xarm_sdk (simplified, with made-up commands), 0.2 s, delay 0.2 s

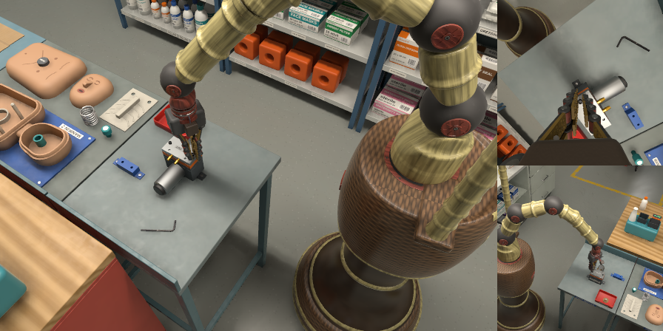R 620 140 113, 0 0 -100, 65 76 0, 8. Base. Camera 198 716 1017, 23 -54 -81, -92 -39 -1
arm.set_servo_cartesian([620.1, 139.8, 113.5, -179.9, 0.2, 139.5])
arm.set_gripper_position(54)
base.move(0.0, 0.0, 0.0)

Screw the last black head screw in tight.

arm.set_servo_cartesian([625.5, 141.9, 113.6, -180.2, 0.0, 85.7])
arm.set_gripper_position(37)
base.move(-0.1, 0.0, 0.0)
